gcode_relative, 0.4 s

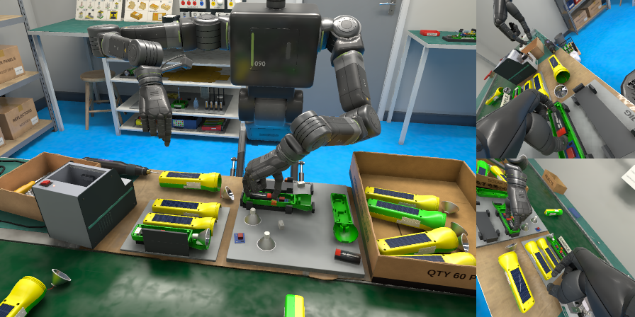R 462 -267 914, -1 0 -100, 91 42 0, 5, tips 15 33 125, 16 61 126, 6 44 74, -10 40 66, -21 39 60. L 515 -12 797, -1 0 -100, 5 100 0, 35, tips 15 -12 124, 15 -79 125, 6 -45 63, -10 -42 56, -22 -42 51. Camera 1252 2 1322, -86 -9 -50, -10 99 1

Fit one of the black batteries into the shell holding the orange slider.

T1 G91 G1 X0.0 Y0.0 Z0.0 A0.0 B0.0 C0.0 S5.3
T2 G91 G1 X0.0 Y-0.2 Z3.2 A0.0 B0.0 C0.0 S36.7
T2 M100 (index) 0.0 -2.6 0.0
T2 M100 (middle) 0.0 1.2 5.5
T2 M100 (ring) 0.2 2.7 2.8
T2 M100 (little) -0.4 1.0 1.1
